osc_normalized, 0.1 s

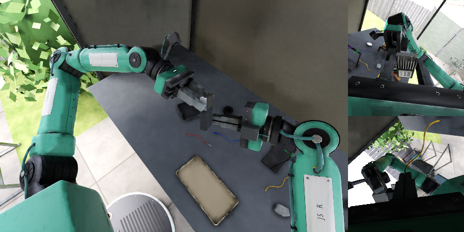R 561 84 1190, -46 81 -35, -26 -51 -82, 3. L 533 116 1259, 31 -94 -12, -87 -33 36, 42. Base. Camera 348 -51 1573, 26 46 -85, 84 -54 -3

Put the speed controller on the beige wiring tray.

[0.017, 0.007, -0.007, 0.011, -0.028, 0.009, 1.00, 0.000, 0.000, 0.000, 0.000, 0.000, 0.000, 1.00, 0.000, 0.000, 0.000]
